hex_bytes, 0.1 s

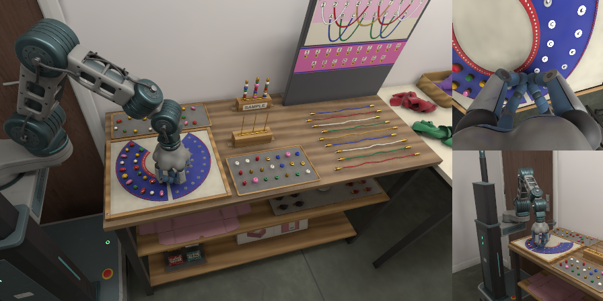R -117 748 546, 1 100 0, 62 0 -79, 4, tips 0 -12 157, 11 0 157, 0 11 156, -13 0 157. Base. Camera 787, 5 74 67, 100 -7 0

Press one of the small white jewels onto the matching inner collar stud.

802800826800800800FFF800800800800800800800800800800800800800800800
